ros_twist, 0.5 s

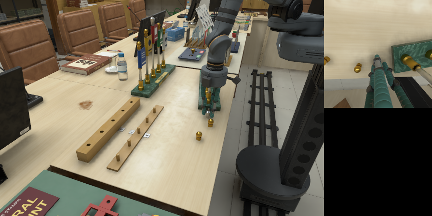R 393 388 24, 0 0 -100, 71 -71 0, 28. Base. Camera 294 1225 535, 30 -80 -52, -94 -35 0

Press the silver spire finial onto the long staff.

twist: {linear: {x: 0.000, y: 0.000, z: 0.000}, angular: {x: 0.00, y: 0.00, z: 0.00}}
gripper: {position: 0.044}
cmd_vel: {linear: {x: 0.000, y: 0.000}, angular: {z: 0.000}}
